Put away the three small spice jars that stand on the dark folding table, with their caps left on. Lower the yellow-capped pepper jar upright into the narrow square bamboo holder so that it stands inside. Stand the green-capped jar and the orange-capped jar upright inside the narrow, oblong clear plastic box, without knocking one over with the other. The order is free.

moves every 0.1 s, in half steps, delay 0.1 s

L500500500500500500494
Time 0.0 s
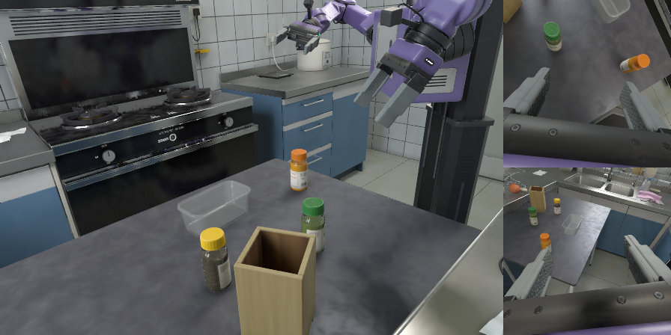C524 R529517526448527419416469544094e599492643 L552541402444583505494490599094e587448468

L493506513498508500500e486506505
L481518530498522498494e473512509
L469528549496534498500e473512509
L460534560494542499494
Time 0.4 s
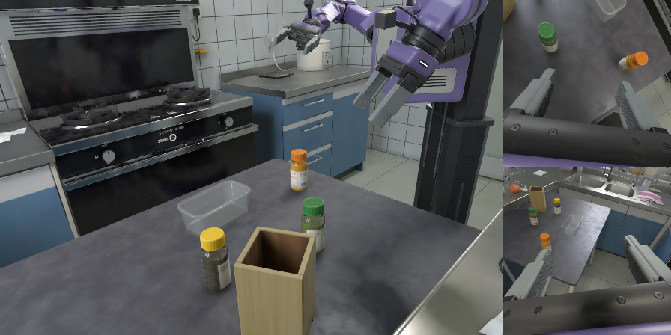C524 R529517526447527419416469544094e599492643 L550543405445583507500491600082e585448469

L458538567494546499500
L458538567494546499500
L459538569494548499500
L458538567494548499500
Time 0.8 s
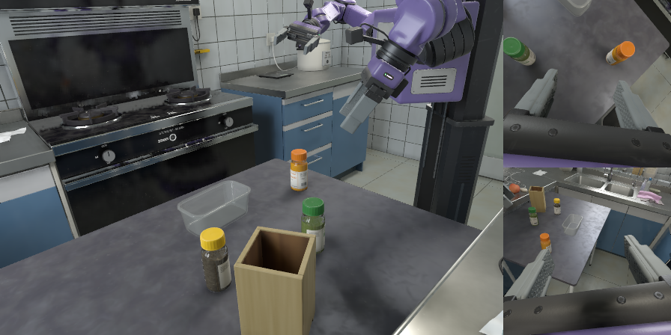C524 R529517526448527419416469544094e599492643 L543549415449584518525495597076e583450470

L459538569494548499500
L458538567494546499500
L458538567496546498500
L460538566494548499500
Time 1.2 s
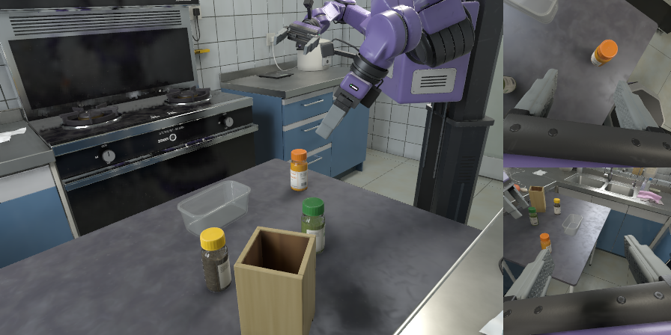C524 R529517526448527419416469544094e599492643 L537555426456586527550498587076e580451469

L460538564494546499500
L462538564494544499500
L471528549496536498500e481508492
L481516530
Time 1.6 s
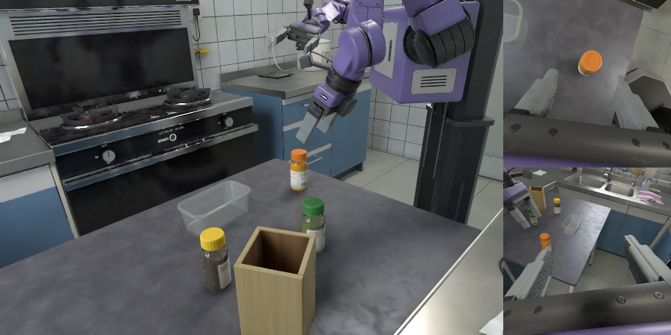C524 R529517526448527419416469544094e599492643 L530562437465587534570500571076e576453469

hold
L498502504
hold
hold
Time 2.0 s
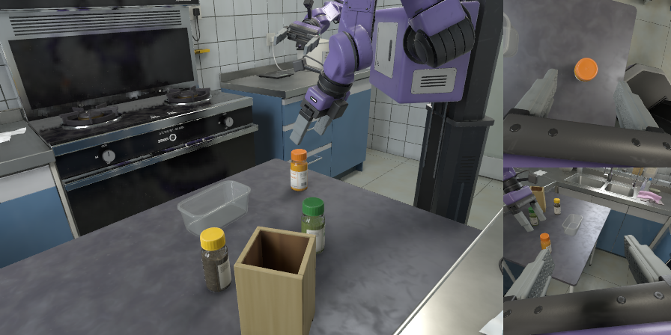C524 R529517526448527419416469544094e599492643 L529563439468588536575500566076e575453468

L495522507
L487542511
L484556518
L482560518
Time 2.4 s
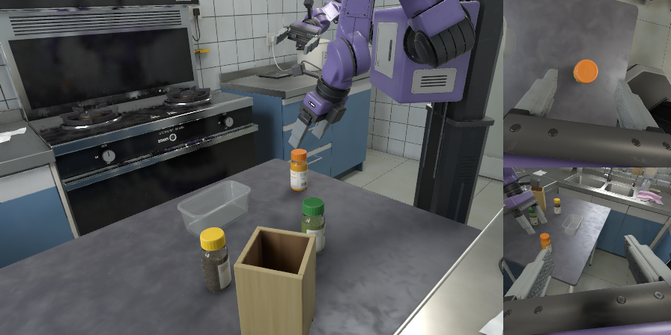C524 R529517527448527419416469544094e599492643 L527567440468587536575500566076e573454467

L484554518
L485546516
L489536513
L493528509
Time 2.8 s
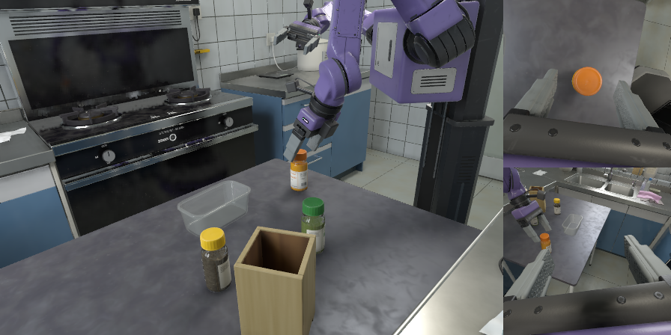C524 R529517526448527419416469544094e599492643 L525576443468588536575500566076e566458465

L497518506
hold
hold
L500500500500500500460
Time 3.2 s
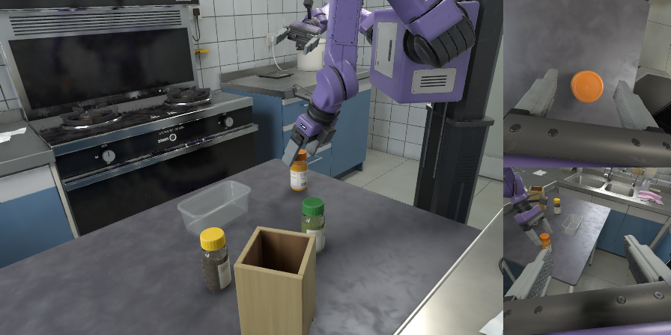C524 R529517526448527419416469544094e599492643 L524578444468587536575500566076e564460464

L500498500500500500460
L500498500500500500460
L500498500500500500490
L500500500500500500490
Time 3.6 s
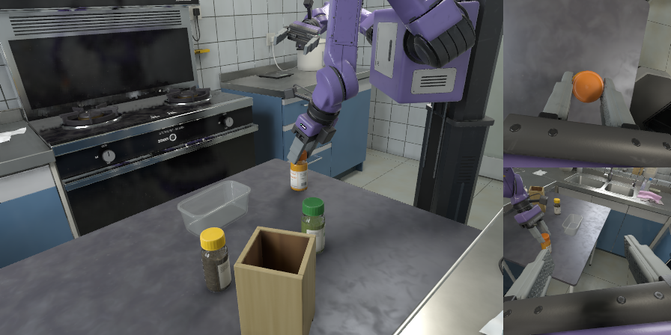C524 R529517526448527419416469544094e599492643 L524578444468588536575500566038e564460464

L500500500500500500490
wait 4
L500478500
L496456498500496500500
L479430488500486500500e550466515
L457418474500472500500e548472519
L427420457500460502500
